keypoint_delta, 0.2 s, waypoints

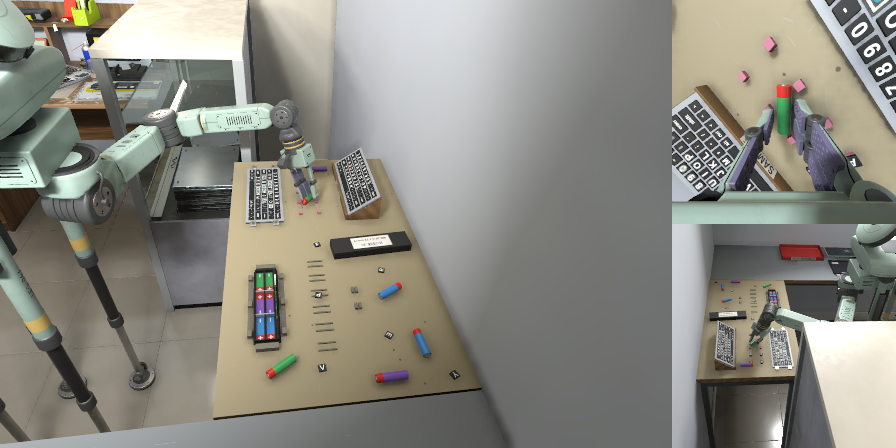R -41 729 1068, 31 93 -19, -79 36 49, 26. Base. Camera 1554, 3 62 78, 100 -6 0

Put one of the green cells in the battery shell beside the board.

R500501500479509513520491487 B500500500
